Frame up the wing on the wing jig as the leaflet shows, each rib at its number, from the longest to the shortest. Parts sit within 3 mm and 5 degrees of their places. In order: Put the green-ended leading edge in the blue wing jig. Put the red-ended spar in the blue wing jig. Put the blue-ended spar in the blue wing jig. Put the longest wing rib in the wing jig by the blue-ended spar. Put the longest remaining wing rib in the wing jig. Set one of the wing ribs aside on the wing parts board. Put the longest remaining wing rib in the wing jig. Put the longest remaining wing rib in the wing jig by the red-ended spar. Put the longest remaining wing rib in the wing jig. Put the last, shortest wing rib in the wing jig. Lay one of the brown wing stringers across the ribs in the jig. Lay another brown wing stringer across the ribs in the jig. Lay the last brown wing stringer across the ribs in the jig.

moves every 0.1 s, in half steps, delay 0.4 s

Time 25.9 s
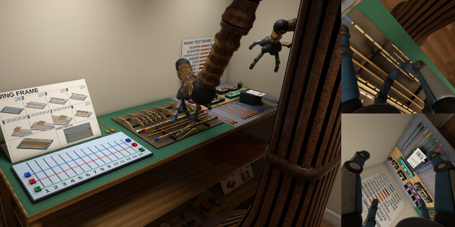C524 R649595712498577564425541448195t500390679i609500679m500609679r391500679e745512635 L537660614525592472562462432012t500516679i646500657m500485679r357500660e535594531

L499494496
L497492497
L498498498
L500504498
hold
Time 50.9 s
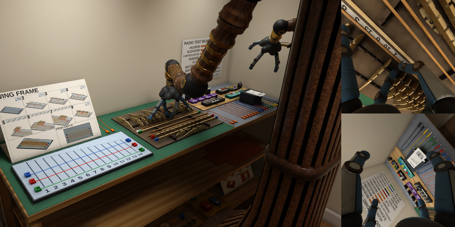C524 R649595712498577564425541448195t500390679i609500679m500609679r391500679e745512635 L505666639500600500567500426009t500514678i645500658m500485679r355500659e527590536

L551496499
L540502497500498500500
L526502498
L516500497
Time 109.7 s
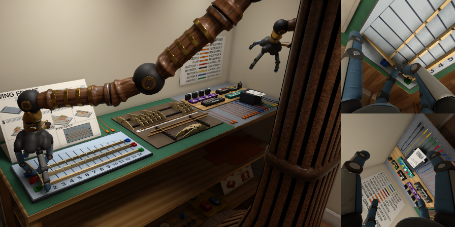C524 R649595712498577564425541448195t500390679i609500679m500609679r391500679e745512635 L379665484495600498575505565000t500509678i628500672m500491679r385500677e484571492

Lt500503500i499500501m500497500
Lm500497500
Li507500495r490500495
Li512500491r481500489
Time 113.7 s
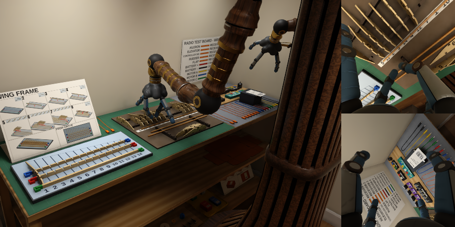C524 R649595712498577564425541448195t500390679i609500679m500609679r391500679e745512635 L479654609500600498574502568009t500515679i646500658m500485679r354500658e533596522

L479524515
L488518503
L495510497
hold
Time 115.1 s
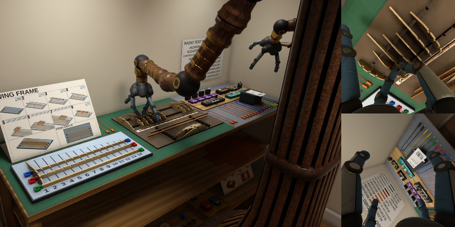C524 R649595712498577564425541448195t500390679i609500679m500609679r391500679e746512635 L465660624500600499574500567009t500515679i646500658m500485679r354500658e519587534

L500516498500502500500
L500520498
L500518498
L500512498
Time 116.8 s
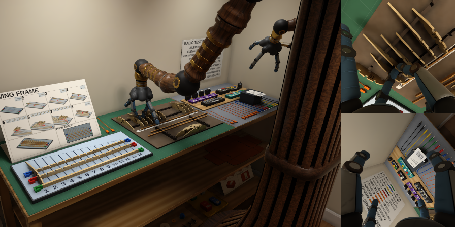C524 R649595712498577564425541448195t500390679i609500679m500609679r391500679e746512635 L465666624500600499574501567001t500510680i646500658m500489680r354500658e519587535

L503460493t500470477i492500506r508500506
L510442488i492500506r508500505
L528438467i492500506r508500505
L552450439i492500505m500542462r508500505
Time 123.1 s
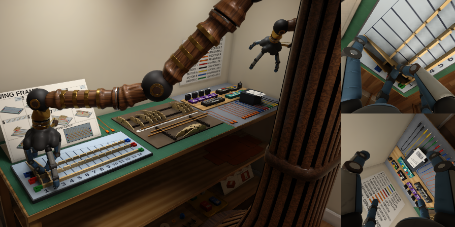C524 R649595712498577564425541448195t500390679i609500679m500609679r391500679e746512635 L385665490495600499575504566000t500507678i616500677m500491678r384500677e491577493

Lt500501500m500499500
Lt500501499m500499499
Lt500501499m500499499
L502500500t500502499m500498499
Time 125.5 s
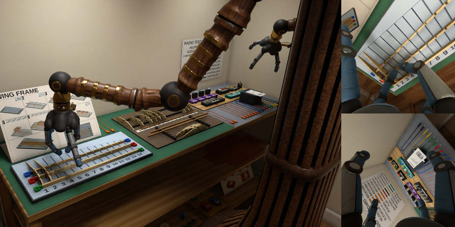C524 R649595712498577564425541448195t500390679i609500679m500609679r391500679e745512635 L404653510494600499575505566011t500515678i645500658m500485679r356500659e511590500

L591502597
L591502595
L589502595
L589502595
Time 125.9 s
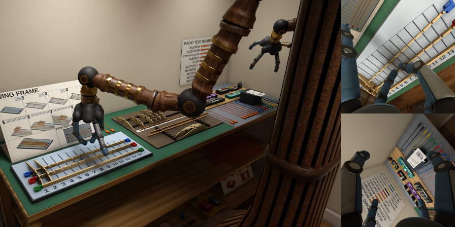C524 R649595712498577564425541448195t500390679i609500679m500609679r391500679e745512635 L423653532495600498575505566011t500515678i645500659m500485679r356500660e526596504

L589502595502500498500
L588500593
L586500594501500496500
L586500594
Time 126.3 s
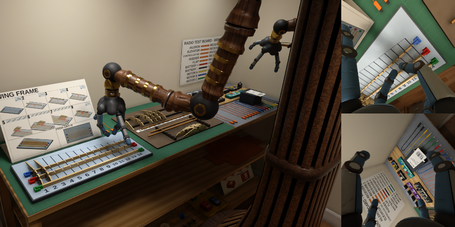C524 R649595712498577564425541448195t500390679i609500679m500609679r391500679e745512635 L443653553495600498575505566011t500515678i645500659m500485679r356500660e537599507

L586500594
L588500593
L588498593503500497500e497498515
L586498594
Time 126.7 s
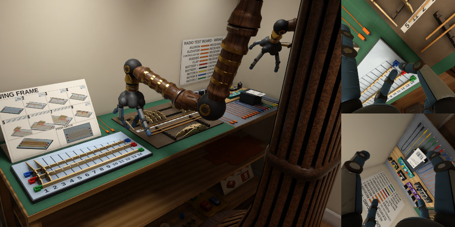C524 R649595712498577564425541448195t500390679i609500679m500609679r391500679e745512635 L463654574497600498575504566011t500515678i645500659m500485679r356500660e543600509

L586500592
L588500593
L586498594502500498500
L586498594
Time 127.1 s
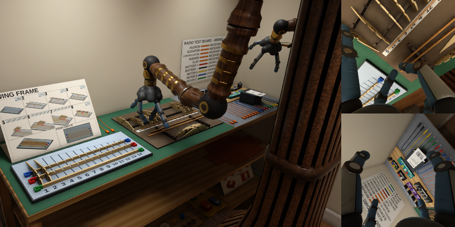C524 R649595712498577564425541448195t500390679i609500679m500609679r391500679e745512635 L482653596498600499575503566011t500515678i645500659m500485679r356500660e543600513

L586498594503500497500
L586498594
L586498594
L588498593e483470571
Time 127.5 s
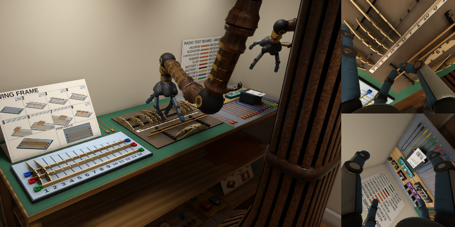C524 R649595712498577564425541448195t500390679i609500679m500609679r391500679e745512635 L501654617498600498575503567011t500515678i645500659m500485679r356500660e541598522

L585498596
L579498599503500497500
L558496606
L521496614
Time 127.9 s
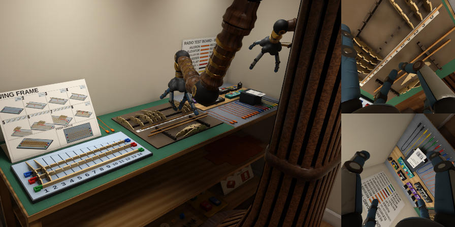C524 R649595712498577564425541448195t500390679i609500679m500609679r391500679e745512635 L521654638499600499574502567011t500515678i645500659m500485679r356500660e537592536

L484498606
L455502586
L449510558
L462520533
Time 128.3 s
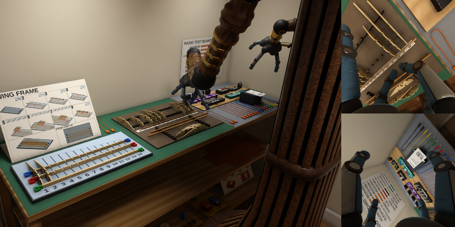C524 R649595712498577564425541448195t500390679i609500679m500609679r391500679e745512635 L533654662499600498574502567011t500515678i645500659m500485679r356500660e536581558

L478524511
L492518502
L496508499
L497502497
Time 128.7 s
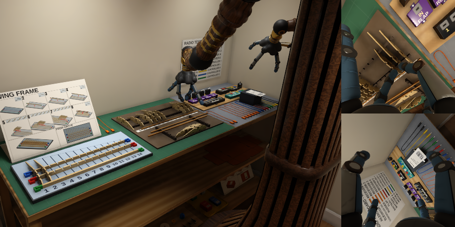C524 R649595712498577564425541448195t500390679i609500679m500609679r391500679e745512635 L525657676500600499574501567011t500515678i645500659m500485679r356500660e535566575

hold
hold
hold
hold
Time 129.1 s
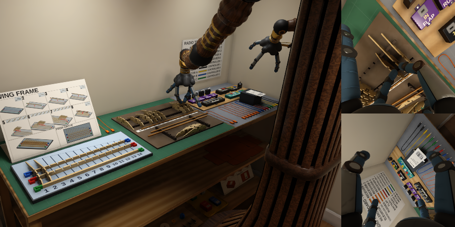C524 R649595712498577564425541448195t500390679i609500679m500609679r391500679e746512635 L525660677500600500575500567011t500515678i645500659m500485679r356500660e535565576

hold
L499498494
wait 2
L499496496
hold
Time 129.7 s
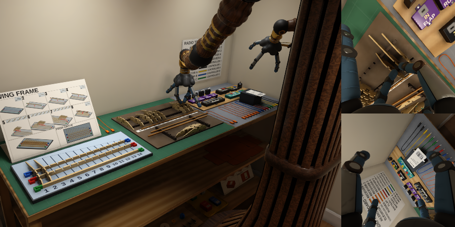C524 R649595712498577564425541448195t500390679i609500679m500609679r391500679e745512635 L524660677500600500575500567011t500515678i645500659m500485679r356500660e535566575

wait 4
L500508500
L500518500
L502520498
L501518496
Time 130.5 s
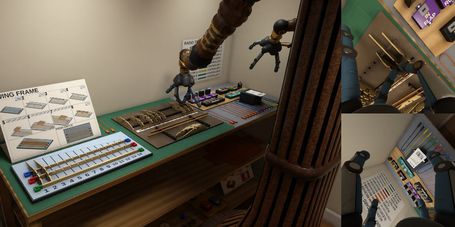C524 R649595712498577564425541448195t500390679i609500679m500609679r391500679e745512635 L524660677500600500575500567011t500515678i645500659m500485679r356500660e535566575

L501512496
L500506498
L500502498
hold
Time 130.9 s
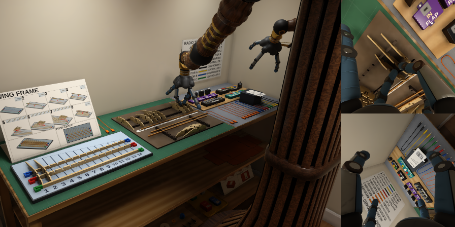C524 R649595712498577564425541448195t500390679i609500679m500609679r391500679e745512635 L524664677500600500575500567011t500515678i645500659m500485679r356500660e536564578

hold
hold
hold
Lt500496500m500504500r498500498
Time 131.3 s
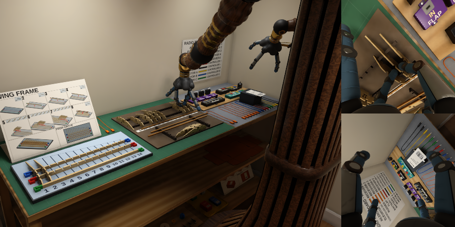C524 R649595712498577564425541448195t500390679i609500679m500609679r391500679e745512635 L524666677500600500575500567011t500515678i645500659m500485679r356500660e536563578

hold
Lt500496500m500505500
Lt500496500m500505500r497500497
Lt500496500m500505500
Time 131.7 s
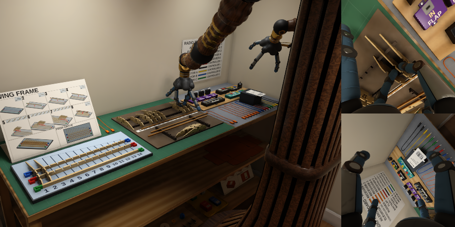C524 R649595712498577564425541448195t500390679i609500679m500609679r391500679e745512635 L524666677500600500575500567011t500515678i645500659m500485679r356500660e536563578

Lt500500499i501500499m500502499
Lt500489492i499500501m500518487r498500499
Lt500477483i496500504m500534473r502500501
Lt500470477i492500506m500541463r506500505
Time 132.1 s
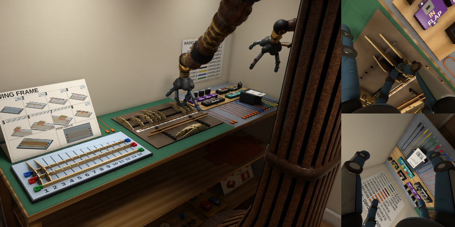C524 R649595712498577564425541448195t500390679i609500679m500609679r391500679e745512635 L524666677500600500575500567001t500510679i645500659m500489680r358500661e536563578

Li491500507m500540465r508500506
Li492500506r508500506
Lt500472479i492500505r508500506
L501490496i492500505r508500505
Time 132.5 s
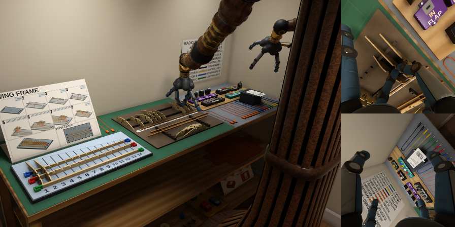C524 R649595712498577564425541448195t500390679i609500679m500609679r391500679e745512635 L524666677500600500575500567000t500509677i642500661m500492678r359500662e536563578

L501478496i492500505r508500505
L501460494i492500505r505500503
L506440489i492500504r506500503e484514483
L519440473e487528468
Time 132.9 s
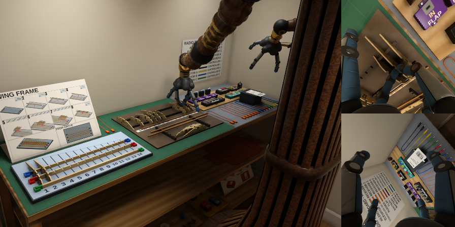C524 R649595712498577564425541448195t500390679i609500679m500609679r391500679e745512635 L524666677500600500575500567000t500508677i631500669m500492678r368500669e536564578

L541452452i496500502e501548451
L550470428i495500502r505500502
L532484403
L505496384r505500502
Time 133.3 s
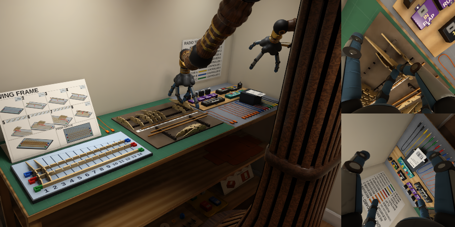C524 R649595712498577564425541448195t500390679i609500679m500609679r391500679e745512635 L525656676500600501575500567000t500508677i621500675m500492678r376500673e533569571

L466502383
L434502388
L418502395
L412502399
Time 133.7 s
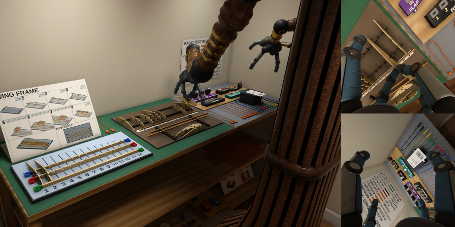C524 R649595712498577564425541448195t500390679i609500679m500609679r391500679e746512635 L533650659500600501575500567000t500508677i616500677m500492678r382500676e536585550

L410502399
L410500399
L410500399
L410502399
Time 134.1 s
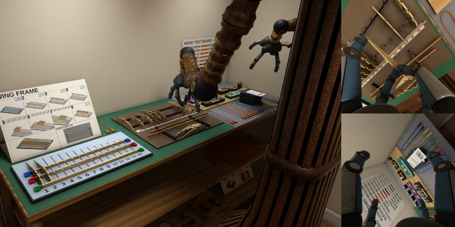C524 R649595712498577564425541448195t500390679i609500679m500609679r391500679e745512635 L519650636500600501575499567000t500508677i616500677m500492678r384500677e538594531

L410502399496498501500
L410500399
L411500401
L410502399
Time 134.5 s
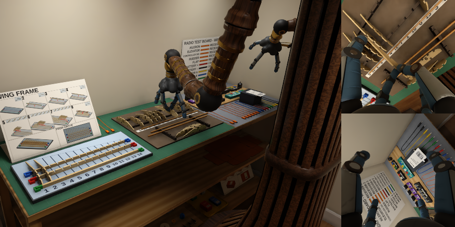C524 R649595712498577564425541448195t500390679i609500679m500609679r391500679e745512635 L499650614500600501575499567000t500508677i616500677m500492678r384500677e542598519

L410500399
L412500399
L413500400
L413500400
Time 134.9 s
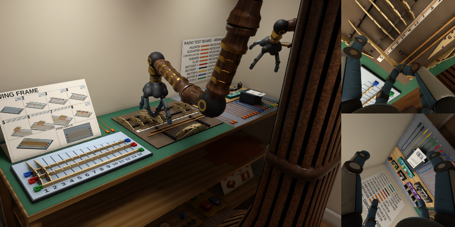C524 R649595712498577564425541448195t500390679i609500679m500609679r391500679e745512635 L480650593500600500574500567000t500508677i616500677m500492678r384500677e543600512

L411500401500498502500e470496484
L413500402
L412498399
L411498401
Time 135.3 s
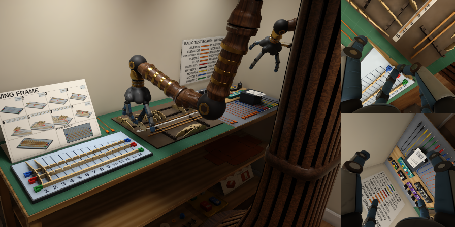C524 R649595712498577564425541448195t500390679i609500679m500609679r391500679e745512635 L461650571500600500574500567000t500508677i616500677m500492678r384500677e541600509

L411498403498498500500
L413498402
L414500400
L413500402
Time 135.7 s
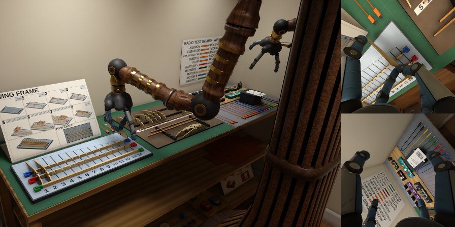C524 R649595712498577564425541448195t500390679i609500679m500609679r391500679e745512635 L441650550500600501574500568000t500508677i616500677m500492678r384500677e532598505

L413498402
L413498402e431470474
L413500402e428464471
L418502405e428460473
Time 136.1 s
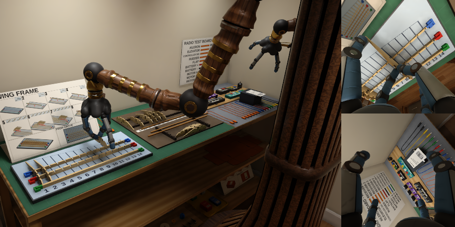C524 R649595712498577564425541448195t500390679i609500679m500609679r391500679e745512635 L422651528501600500573499568000t500508677i616500677m500492678r384500677e519594503

L427508418
L440516433
L464526457
L483530479
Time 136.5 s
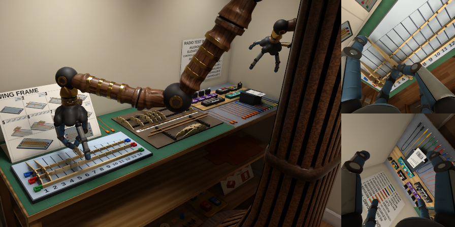C524 R649595712498577564425541448195t500390679i609500679m500609679r391500679e746512635 L402651507501600500573499568000t500508677i616500677m500492678r384500677e503586497

L497524495
L500512500
L502506500t500473479m501540464
hold
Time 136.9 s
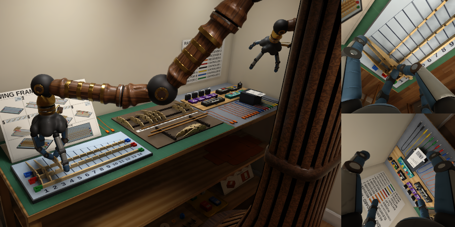C524 R649595712498577564425541448195t500390679i609500679m500609679r391500679e746512635 L391656495501600500573499568000t500508677i616500677m500492678r384500677e494580494

hold
hold
hold
L502498502
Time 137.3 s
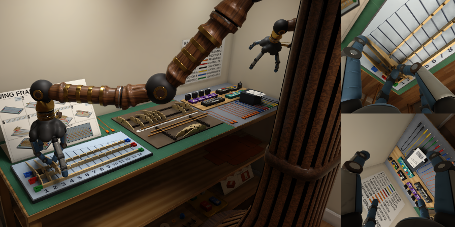C524 R649595712498577564425541448195t500390679i609500679m500609679r391500679e745512635 L391659494500600500573500568000t500508677i616500677m500492677r384500677e495580494

L502500502
L502500502
hold
hold
L502500498
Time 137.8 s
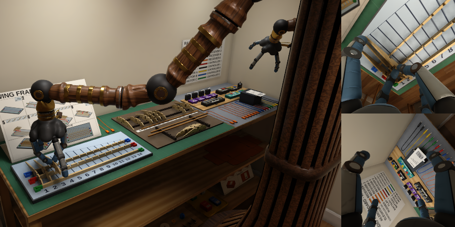C524 R649595712498577564425541448195t500390679i609500679m500609679r391500679e745512635 L391659495500600500573500568000t500508677i616500677m500492677r384500677e495580494

L500506500498504502500
L498514502497506505500
L500518502
L500516500
L500512498
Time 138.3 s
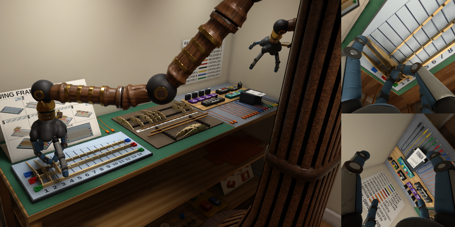C524 R649595712498577564425541448195t500390679i609500679m500609679r391500679e745512635 L391659495500600500573501568000t500508677i616500677m500492677r384500677e495580494

L502508498
L502504502
L502502502
L502502498
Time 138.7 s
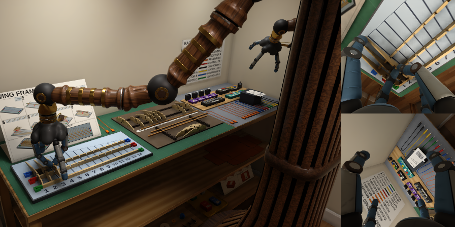C524 R649595712498577564425541448195t500390679i609500679m500609679r391500679e745512635 L391663495498600498575503566000t500508677i616500677m500492677r384500677e495580494

L501504494
L499506496
L500504500
L502504502
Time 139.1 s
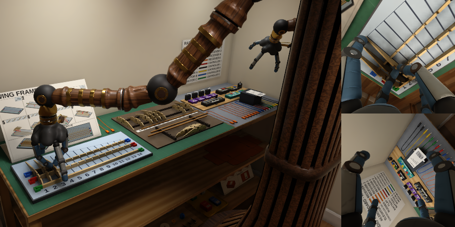C524 R649595712498577564425541448195t500390679i609500679m500609679r391500679e745512635 L391664495498600498575503566000t500508677i616500677m500492677r384500677e495581494

L502504500
L502500498
L502496498
hold
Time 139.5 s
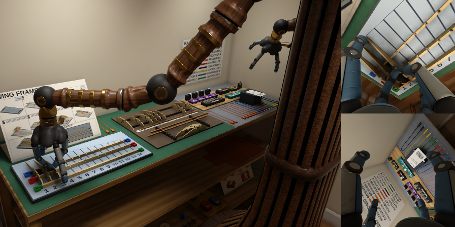C524 R649595712498577564425541448195t500390679i609500679m500609679r391500679e745512635 L391665495498600498575503566000t500508677i616500677m500492677r384500677e495580494

hold
hold
Lt500485490m500523484
Lt500501500m500501500
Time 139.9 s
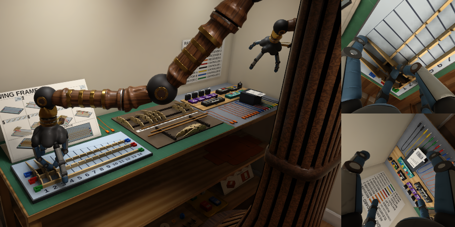C524 R649595712498577564425541448195t500390679i609500679m500609679r391500679e745512635 L391665495498600498575503566000t500508677i616500677m500492677r384500677e495581494

Lm500499500
Lt500501500m500499500
Lt500501499m500498499
Lt500502499m500498499
Lt500502499m500498499
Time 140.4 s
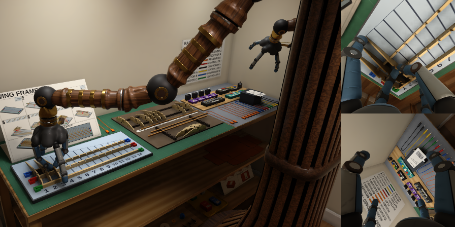C524 R649595712498577564425541448195t500390679i609500679m500609679r391500679e745512635 L391665495498600498575503566001t500511678i616500677m500490678r384500677e495581494

hold
Lt500502501i514500493m500497501r487500493
L502494498t500502501i517500491r480500489
L502486498t500502501i517500490m500497501r480500488
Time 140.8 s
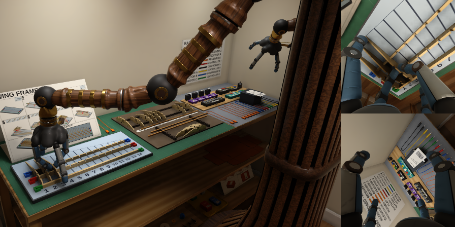C524 R649595712498577564425541448195t500390679i609500679m500609679r391500679e745512635 L391665495498600498575503566004t500512677i616500677m500488677r384500677e495580494

L502482500t500502501i516500489r483500488
L502478500i514500489r489500491
L502474500t500501501i511500492r492500494
L508468508i506500495r496500496
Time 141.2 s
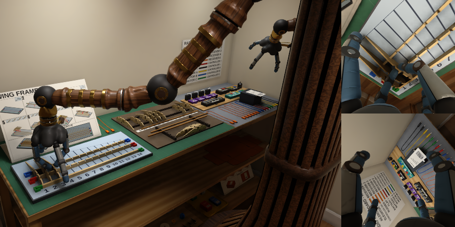C524 R649595712498577564425541448195t500390679i609500679m500609679r391500679e745512635 L391664495498600498575503566009t500515678i631500669m500485678r367500667e496581494

L524466525r498500498
L544472550
L561482571
L574492584
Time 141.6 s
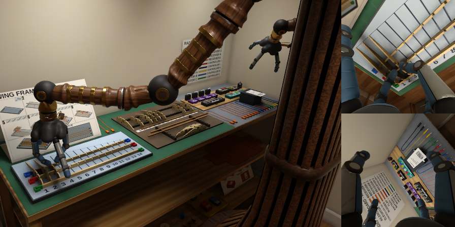C524 R649595712498577564425541448195t500390679i609500679m500609679r391500679e745512635 L391658496498600498575503566012t500516679i645500658m500484678r355500658e497582495

L580498593
L583500596e562528519
L585500598e557524516
L585502596
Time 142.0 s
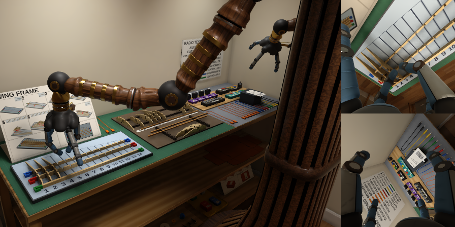C524 R649595712498577564425541448195t500390679i609500679m500609679r391500679e745512635 L404654510497600498575503566012t500516679i645500658m500484678r355500658e509589500

L585502596
L583502598502500498500
L583502596
L583500596
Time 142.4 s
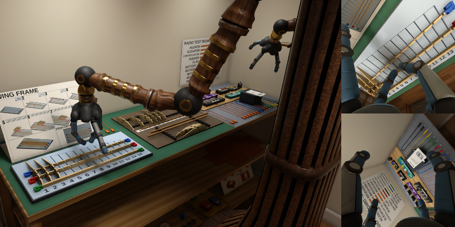C524 R649595712498577564425541448195t500390679i609500679m500609679r391500679e745512635 L422653532497600498575504566012t500516679i645500658m500484678r355500658e523595504

L580500595502500498500
L582500595
L582500595
L582500595503500497500
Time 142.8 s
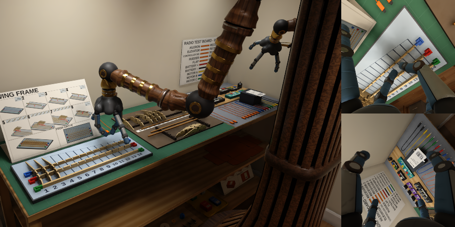C524 R649595712498577564425541448195t500390679i609500679m500609679r391500679e745512635 L440653554497600498575503567012t500516679i645500658m500484678r355500658e533598507

L582500595
L580500595
L580500595
L580498595
